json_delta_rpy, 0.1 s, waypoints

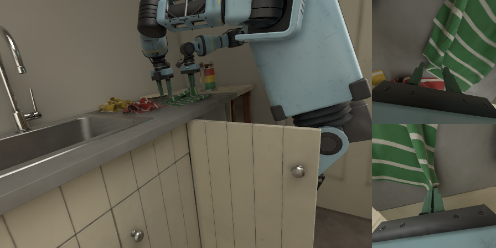R 548 -184 974, 1 -9 -100, 100 -4 1, 3. L 568 53 963, 0 -8 -100, -100 2 0, 46. Base. Camera -90 838 1064, 56 -79 -26, -83 -55 -12

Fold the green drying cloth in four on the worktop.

{"right": {"position": {"x": 0.1, "y": -0.3, "z": 0.3}, "rotation": {"roll": 0.4, "pitch": 0.2, "yaw": -0.1}, "grip": 0.00}, "left": {"position": {"x": 1.4, "y": -0.7, "z": 0.2}, "rotation": {"roll": 0.3, "pitch": -0.2, "yaw": 0.1}}, "base": {"forward": -0.4, "left": 0.1, "turn_left": 0.0}}
